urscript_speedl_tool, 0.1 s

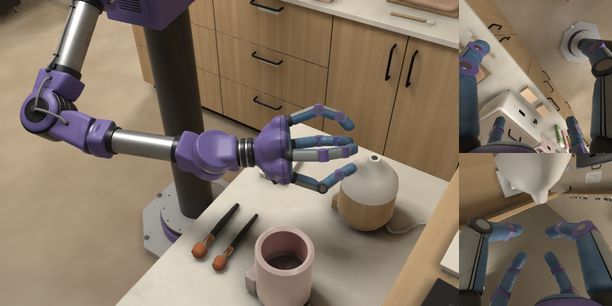R 188 672 701, 99 -9 -5, -5 -84 55, 62, tips 0 -45 178, 37 0 177, 0 37 177, -37 0 177. L 336 597 1553, 0 100 0, -45 0 -89, 195, tips 0 110 179, 110 0 179, 0 -110 179, -110 0 179. Camera 916, -4 69 72, 100 6 0

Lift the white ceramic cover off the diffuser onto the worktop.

speedl(in_tool([0.011, 0.025, 0.001, 0.49, -0.53, 0.05]), a=5) # right
rq_move(171) # right
set_thumb([0.000, -0.073, 0.018]) # right
set_index([0.099, 0.000, 0.033]) # right
set_middle([0.000, 0.099, 0.033]) # right
set_ring([-0.099, 0.000, 0.033]) # right
speedl(in_tool([0.000, -0.001, 0.000, 0.00, 0.00, 0.00]), a=5) # left
rq_move(0) # left
set_thumb([0.000, 0.000, 0.000]) # left
set_index([0.000, 0.000, 0.000]) # left
set_middle([0.000, 0.000, 0.000]) # left
set_ring([0.000, 0.000, 0.000]) # left
